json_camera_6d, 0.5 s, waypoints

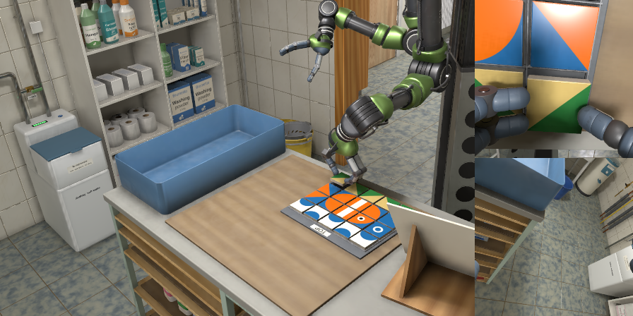R 220 -345 1885, -74 67 -2, -66 -72 24, 126, tips 0 -75 146, 12 74 147, -12 74 147. L 302 59 1463, 9 87 49, -61 -34 72, 36, tips 0 27 129, 12 -26 131, -12 -26 131. Base. Camera 815, -10 -87 -48
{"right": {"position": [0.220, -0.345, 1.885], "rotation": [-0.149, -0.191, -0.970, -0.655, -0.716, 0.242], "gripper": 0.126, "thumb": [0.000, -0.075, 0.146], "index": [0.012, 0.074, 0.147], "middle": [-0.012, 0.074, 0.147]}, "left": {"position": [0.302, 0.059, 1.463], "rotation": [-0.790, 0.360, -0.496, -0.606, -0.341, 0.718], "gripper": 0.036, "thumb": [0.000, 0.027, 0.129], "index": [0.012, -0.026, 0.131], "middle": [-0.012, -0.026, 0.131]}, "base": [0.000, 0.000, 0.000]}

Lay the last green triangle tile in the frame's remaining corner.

{"right": {"position": [0.220, -0.345, 1.885], "rotation": [-0.149, -0.191, -0.970, -0.655, -0.716, 0.241], "gripper": 0.126, "thumb": [0.000, -0.075, 0.146], "index": [0.012, 0.074, 0.147], "middle": [-0.012, 0.074, 0.147]}, "left": {"position": [0.302, 0.060, 1.464], "rotation": [-0.785, 0.364, -0.501, -0.613, -0.339, 0.714], "gripper": 0.021, "thumb": [0.000, 0.019, 0.126], "index": [0.012, -0.020, 0.129], "middle": [-0.012, -0.020, 0.129]}, "base": [0.000, 0.000, 0.000]}
